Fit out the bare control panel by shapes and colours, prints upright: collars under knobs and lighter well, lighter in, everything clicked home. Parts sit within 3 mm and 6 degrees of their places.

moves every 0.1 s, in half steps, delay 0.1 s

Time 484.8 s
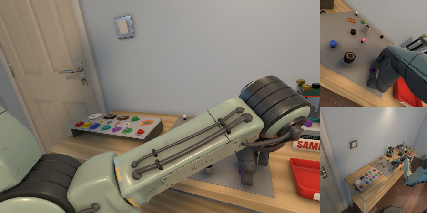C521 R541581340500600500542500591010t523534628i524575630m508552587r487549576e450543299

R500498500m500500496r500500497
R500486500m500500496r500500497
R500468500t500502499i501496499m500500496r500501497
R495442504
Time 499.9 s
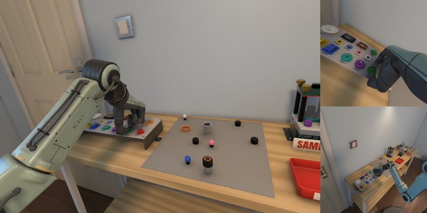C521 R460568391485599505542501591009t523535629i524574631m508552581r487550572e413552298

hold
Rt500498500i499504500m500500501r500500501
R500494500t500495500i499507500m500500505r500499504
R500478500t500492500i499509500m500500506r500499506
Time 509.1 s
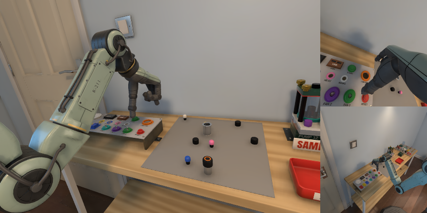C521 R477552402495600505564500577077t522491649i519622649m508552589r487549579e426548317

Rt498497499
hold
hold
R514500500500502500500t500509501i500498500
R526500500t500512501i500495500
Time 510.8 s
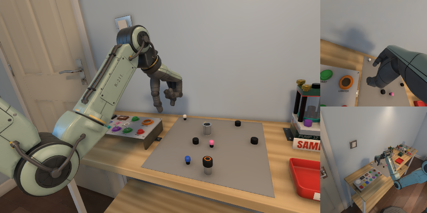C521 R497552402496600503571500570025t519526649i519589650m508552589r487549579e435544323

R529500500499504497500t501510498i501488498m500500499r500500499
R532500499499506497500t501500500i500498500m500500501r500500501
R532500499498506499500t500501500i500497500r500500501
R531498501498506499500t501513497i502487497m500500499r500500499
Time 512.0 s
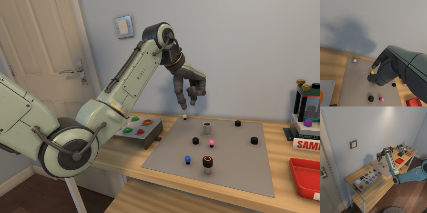C521 R517552402499600501579500561012t519534649i520578650m508552590r487548580e444540327

R529508500500504500500
R529512500501504498500
R526514500499504497500
R523516501
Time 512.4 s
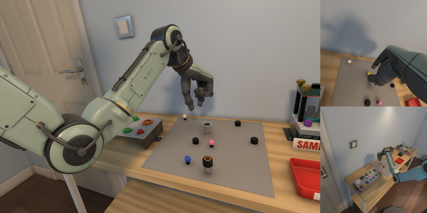C521 R524555402499600501581500559012t519534649i520578650m508552590r487548580e447538328

R522520500
R522522500
R517524499
R513526499
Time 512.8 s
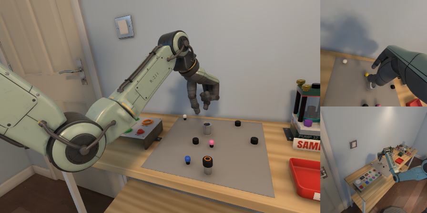C521 R529559402500600500582500558012t519534649i520578650m508552590r487548580e449537328

R510528499
R507530500
R503530499500502500500
R500526500
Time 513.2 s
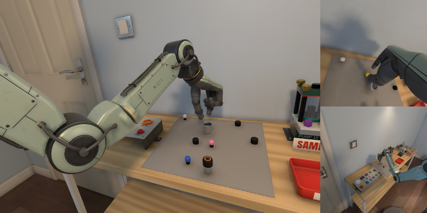C521 R531565402500600500582500558012t519534649i520578650m508552590r487548580e449538327

hold
R498504499
hold
R500500500
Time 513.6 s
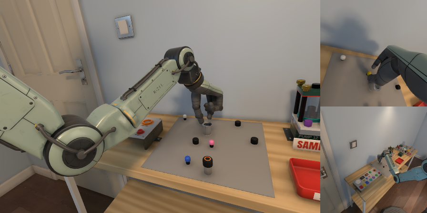C521 R531569401500600500582500557012t519534649i520578650m508552590r487548580e448538326

hold
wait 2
R500508500
R500516500
R500522500
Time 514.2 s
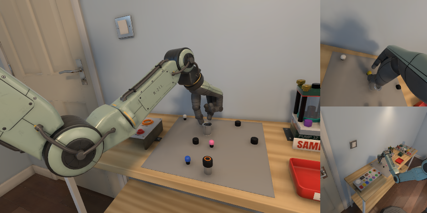C521 R531570401500600500582500557012t519534649i520578650m508552590r487548580e448539326

R500520500
R500512500
hold
R500500500
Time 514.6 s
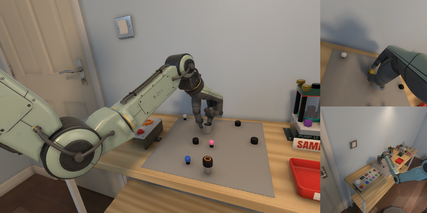C521 R531573402500600500582500557012t519534649i520578650m508552590r487548580e447539326

hold
Rt500503500i500497500
Rt500507500i501494500
Ri501494500
Rt500506500i501494500
Rt500505500i500494500
Rt500503499i500496499
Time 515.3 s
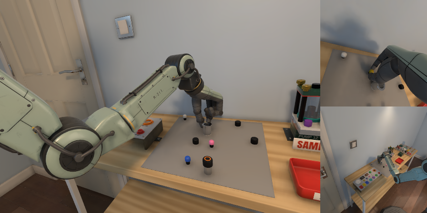C521 R531573402500600500582500557003t519540649i521572651m508552590r487548580e447539326

Rt501507497i501493497m500500497r500500497
Rt501511496i502490496m500499496r500500496
Rm500500496
Ri502490497m500500496r500500496
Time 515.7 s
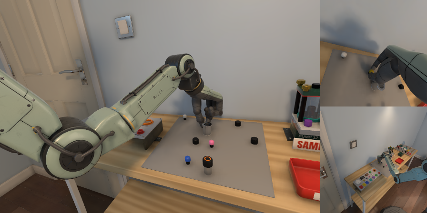C521 R531573402500600500582500557002t519541648i521571650m508552587r487548577e447539326

Rm500500496
Rm500500496r500500497
Rm500500496r500501497
R500496500
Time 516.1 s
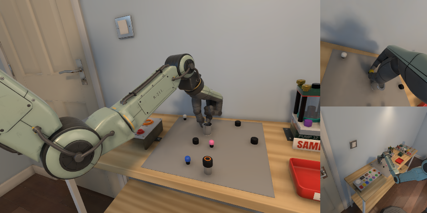C521 R531573402500600500582500557001t519541648i522571650m508552582r487548573e447539326

R500476500m500500496r500501497
R497454501
R484430502500498500500t501510497m500501497r500501498
R467416507500496500500
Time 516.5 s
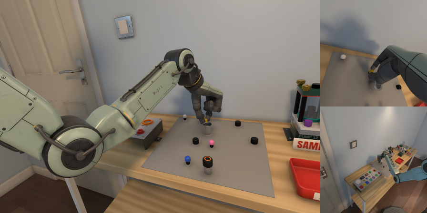C521 R531568402500600500582500557001t519541648i522571650m508552577r487550569e448538326

R437430512499486502500m500501499r500502498
R413454513499474502500
R405476515499466502500
R409488515499462502500
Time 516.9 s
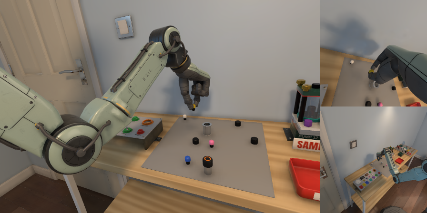C521 R518553404501600500576499565002t519541648i522571650m509554576r487552567e445539328

R415498514499462502500
R421502511499462502500
R426502512501462503500
R427502513501462503500
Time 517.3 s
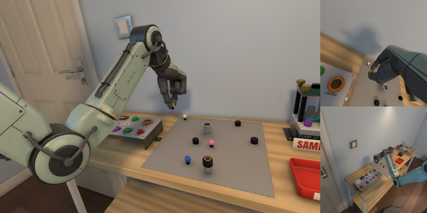C521 R500552407501600500554500584002t519541648i522571650m509554576r487552567e439542326

R429502511499462502500
R431500510499464502500
R433500511501464503500
R431502510501462503500
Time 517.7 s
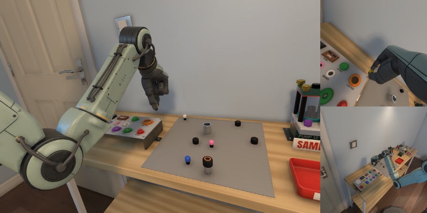C521 R484552409501600500529500596002t519541648i522571650m509554576r487552567e435544324

R434502510500462500500
R433500511500462500500
R431500510501464503500
R431500510501464503500
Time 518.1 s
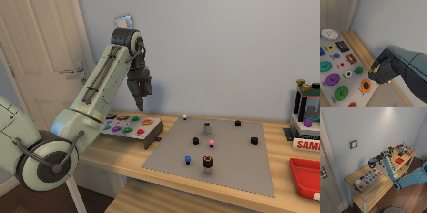C521 R469552412501600500500500600002t519541648i522571650m509554576r487552567e433544325

R430500512499462502500
R427500513499462502500
R422500514499464502500
R416500515501464503500t502510498
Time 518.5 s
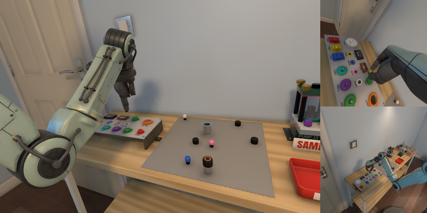C521 R454552414501600500472500596002t519541648i522571650m509554576r487552567e430544327

R410502513501464503500
R409504512500468500500
R423518512500476500500
R444532509501486503500
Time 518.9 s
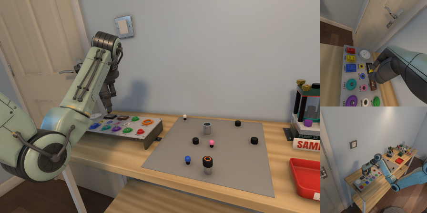C521 R434552418501600500448500585002t520541649i522571650m509554576r487552567e426544330

R472534503501494503500
R493530500
R500518500
hold
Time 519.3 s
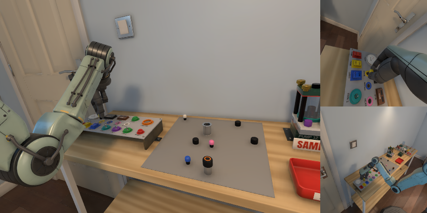C521 R427559419500600500442500582002t520541649i522571650m509554576r487552567e422545328

hold
hold
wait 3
R501500498502500501500
R502502497506500506500
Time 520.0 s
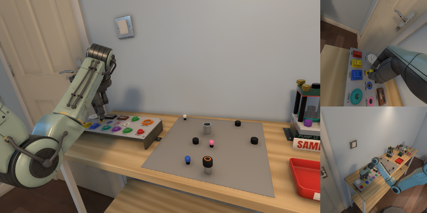C521 R427560419500600500443500582002t520541649i522571650m509554576r487552567e422545327

R501504498506500509500
R501508498
R500512500
R500512500
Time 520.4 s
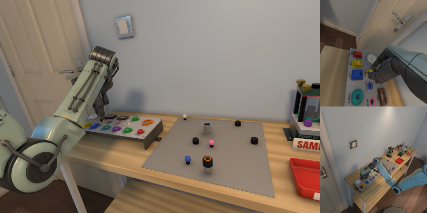C521 R427561419496600503443495582002t520541649i522571650m509554576r487552567e422546325

R500508500
hold
hold
hold
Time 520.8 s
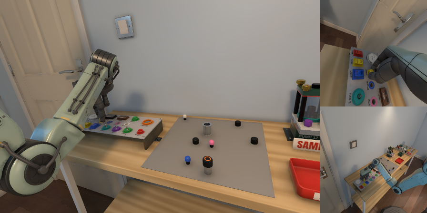C521 R427563419496600503443495582002t520541649i522571650m509554576r487552567e422546324

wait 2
Rt500505499i500495499
R500498500t499500500i500499500
Rt500499500i500501500
hold
Rt500499500
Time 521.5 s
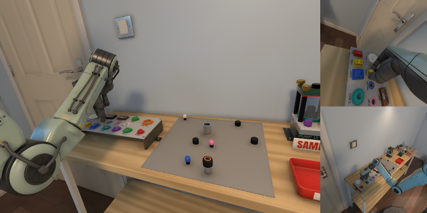C521 R427563419496600503443495582004t520540649i522572651m509554576r487552567e422546324

R500496500i500501500
R500486500496500495500t501496500i500504500
R501478498494500491500t501497500i500503500
R509482487t500498500m500500502r500498504
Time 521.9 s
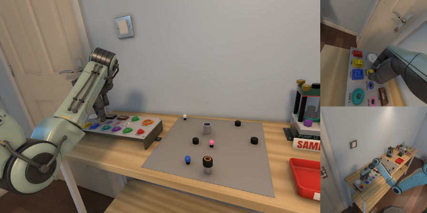C521 R427561419497600502443497582007t520538649i522574651m509554576r487552567e422546325

R517492473i499500500m500498508r500498506
R514496478498500499500m500499510r500499506
R505500492t499501500m499500508r500499507
Rm499500506r500499506
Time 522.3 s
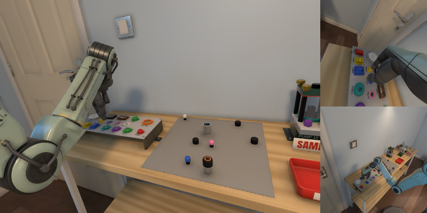C521 R429559415500600500443500582009t520536649i521576651m509552583r487550573e423546325

Rt500501499m500500503r500499505
Rm500500502
R501508498
R501518498m500500501
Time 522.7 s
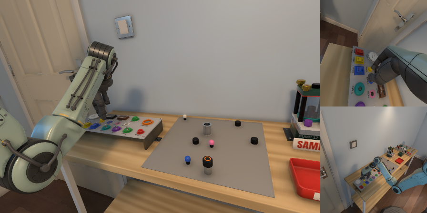C521 R429559415500600500443500582008t520537648i521576651m508552589r487549579e423546325

R499522497
R499526497
R502534497
R502540497i500502500
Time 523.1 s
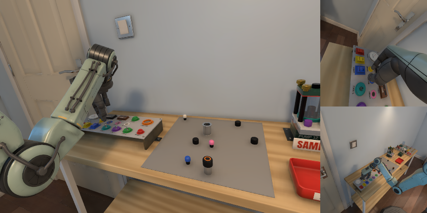C521 R429560415500600502443498582007t520537648i521574650m508552589r487549580e422546323

R500540496i500503500
R502540494
Ri499504502
hold
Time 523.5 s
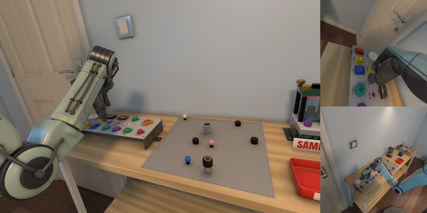C521 R429561415499600503443496582007t520537648i521574648m508552589r487549580e422547323

R502534494t500496501i499508503
R502516494i499509503
R507496490t500497500
R527474477495506497500i499508502
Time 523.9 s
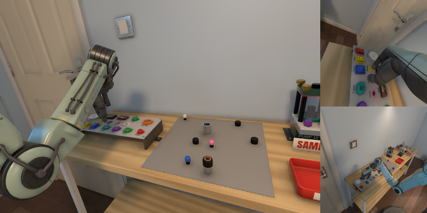C521 R430560414499600502443498582012t520534649i521578650m508552589r487549580e422547323

R551458462497512498500
R569468445498520499500i500498499
R581486438500526500500i500495498
R585498436498530499500
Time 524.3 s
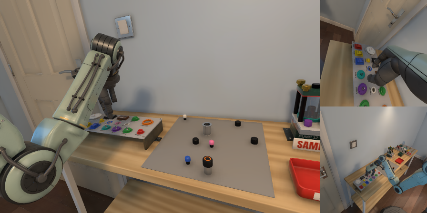C521 R442554404500600501453499588014t520534648i520582651m508552589r487549580e425547321

R582502436498534499500
R578502439498536499500
R577500440498536499500
R575500444498536499500
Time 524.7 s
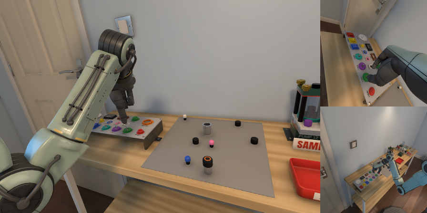C521 R459554391500600501477499597013t520533648i520579650m508552589r487549580e426549312

R574500445498536499500
R572500444498536499500
R573502442498536499500
R577500440498536499500
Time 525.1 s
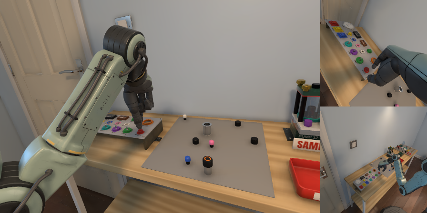C521 R475554378499600501504499600013t520533648i520579650m508552589r487549580e426550306

R580500440498536499500
R583502437498536499500
R585506436499532497500
R580518440499526497500
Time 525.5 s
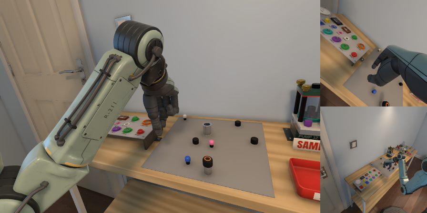C521 R493555364499600501530500595013t520533648i520579650m508552589r487549580e428550303

R571532446498522499500
R550546463498512499500
R530552479
R514546490
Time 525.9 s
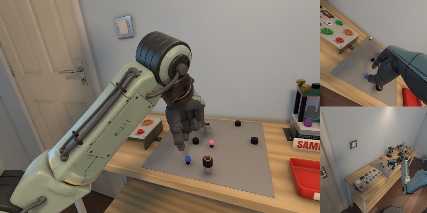C521 R506562354499600501542500591013t520533648i520579650m508552589r487549580e429550300

R505534496
R501518498
R498506499
R500500500
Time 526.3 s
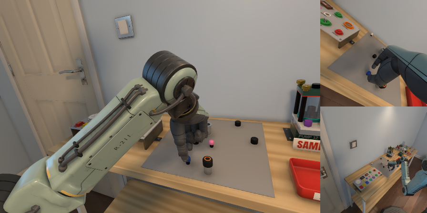C521 R507568353500600500542500591013t520533648i520579650m508552589r487549580e427550299

hold
hold
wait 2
R500510500
R500518500
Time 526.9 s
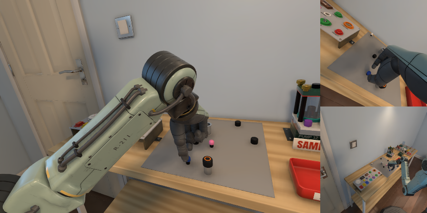C521 R507569353500600500542500591013t520533648i520579650m508552589r487549580e427550299

R500522500500502500500
R500520500
R500512500
hold
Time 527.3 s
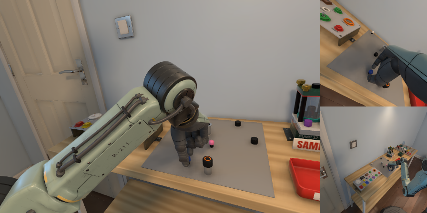C521 R507573353500600500543500590013t520533648i520579650m508552589r487549580e425551298

hold
Rt500501500i500499500
Rt500504500i501496500
hold
Rt500504500i500496500
Rt500504500i500496500
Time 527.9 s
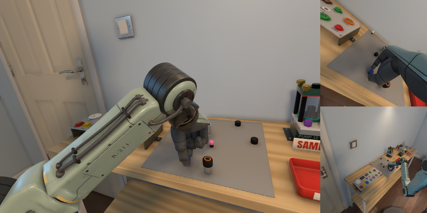C521 R507573353500600500543500590007t520537648i521575650m508552589r487549580e425551298

Ri500496500
Rt500504500i501496500
R500502500t500501500i500499500
Rt500504499i500496499m500500499r500500499
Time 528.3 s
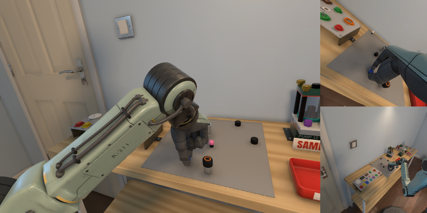C521 R507573353500600500543500590003t520540649i521572650m508552589r487549580e425551298

Rt500508497i501492497m500499496r500500496
Rt501509497i502491497
R500500500t501510497i502490497m500500496r500500496
Rm500500496r500500497
Rm500500496r500500497
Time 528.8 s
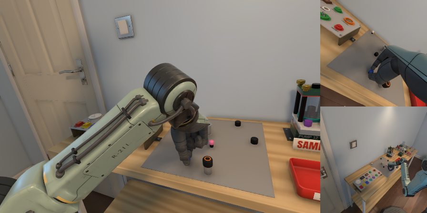C521 R507573353500600500543500590001t520541648i522571650m508552585r487549575e424551298

Ri501491497m500500496r500501497
R500496500
R500478500m500500496r500501497
R499454502
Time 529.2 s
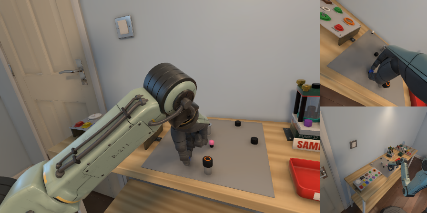C521 R507573353500600500543500590001t520541648i522571650m508552580r487550572e425551298

R488430511m500501497r500501497
R473416523
R451430542500502500500
R431454558500504500500m500501499r500501499
